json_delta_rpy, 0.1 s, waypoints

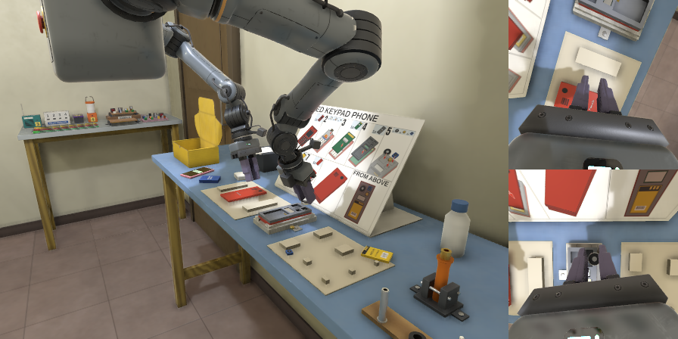R 493 -28 1006, 46 5 -89, 16 -99 2, 23. L 430 179 1020, 6 -36 -93, -99 -16 0, 20. Base. Camera -99 -757 1382, 47 83 -30, 86 -50 -2

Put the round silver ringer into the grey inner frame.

{"right": {"position": {"x": 2.1, "y": 33.5, "z": -10.0}, "rotation": {"roll": 1.2, "pitch": 1.4, "yaw": 4.8}, "grip": 0.19}, "left": {"position": {"x": -0.1, "y": -1.2, "z": 1.2}, "rotation": {"roll": -0.1, "pitch": -0.1, "yaw": 0.6}}, "base": {"forward": -0.1, "left": -0.1, "turn_left": 0.0}}
